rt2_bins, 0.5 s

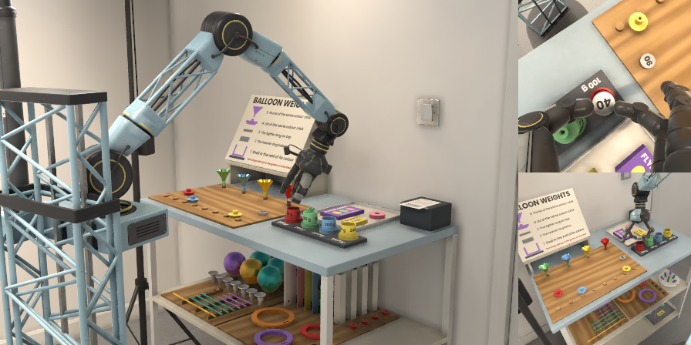R 641 -223 86, -25 35 -90, 81 59 1, 28, tips 0 -28 158, 30 95 176, 0 23 160, -30 95 176. Camera -1037 -1296 584, 79 57 -20, 58 -81 -1

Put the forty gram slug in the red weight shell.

0 129 127 118 126 128 128 233 128 128 128 128 128 128 128 128 128 128 128 128
